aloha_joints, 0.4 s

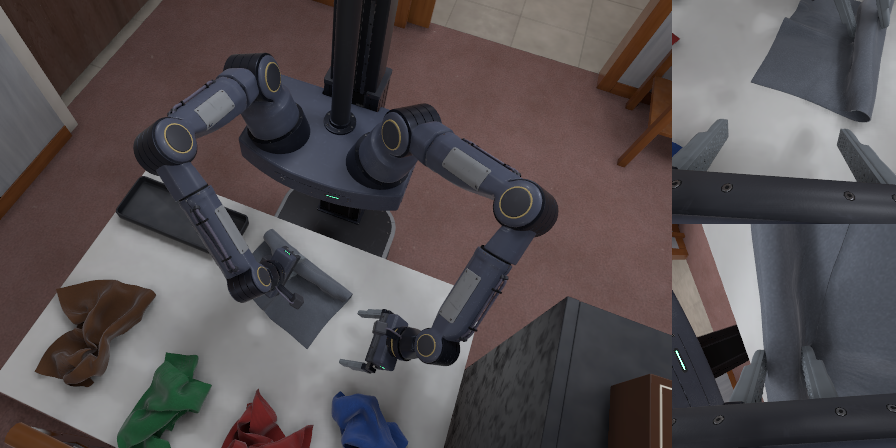R joints -4 72 26 78 -18 73 -34, 380 45 840, -61 17 -77, 74 -21 -64, 34. L joints 47 54 34 84 -5 57 -110, 500 244 856, 0 -71 -71, -100 0 0, 110. Torso joints 529. Base. Camera 798 261 1940, -45 -13 -88, -36 93 5
[0.814, 0.950, 0.594, 1.460, -0.085, 1.004, -1.916, 1.00, -0.078, 1.250, 0.458, 1.370, -0.309, 1.272, -0.593, 0.31, 0.529, 0.000, 0.000, 0.000]

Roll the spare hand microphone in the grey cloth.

[0.813, 0.951, 0.593, 1.457, -0.085, 1.005, -1.916, 1.00, -0.073, 1.272, 0.453, 1.336, -0.312, 1.289, -0.610, 0.23, 0.529, 0.000, 0.000, 0.000]
